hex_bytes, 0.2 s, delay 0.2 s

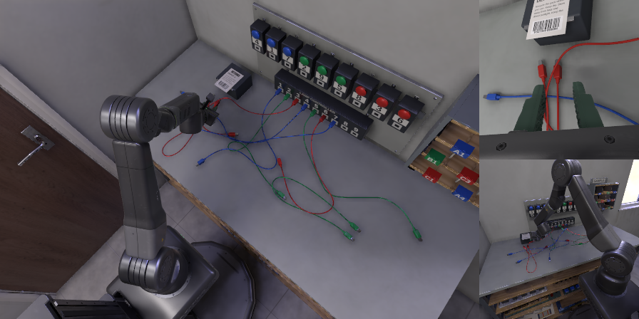R -241 1029 739, 15 66 74, 81 34 -47, 30. Base. Camera 1145, -11 90 43, 99 12 0

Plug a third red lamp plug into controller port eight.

7AE71090A73689D689BA6800800800
